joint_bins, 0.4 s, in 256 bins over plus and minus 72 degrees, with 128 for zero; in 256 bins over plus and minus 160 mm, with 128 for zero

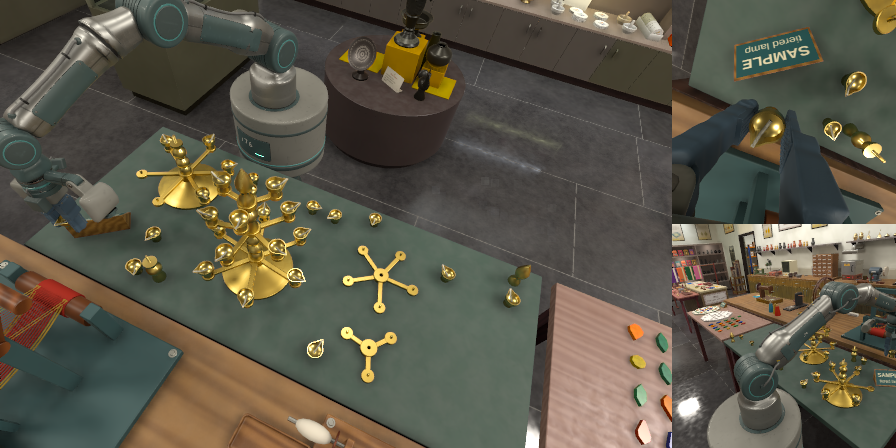R joints 3 54 59 2 67 -24, 744 -30 124, -1 3 -100, -35 94 3, 33. Torso joints 158. Base. Camera 874 710 878, -53 -26 -81, -54 84 9

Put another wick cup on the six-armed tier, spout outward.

129 115 143 128 126 145 82 128 128 128 128
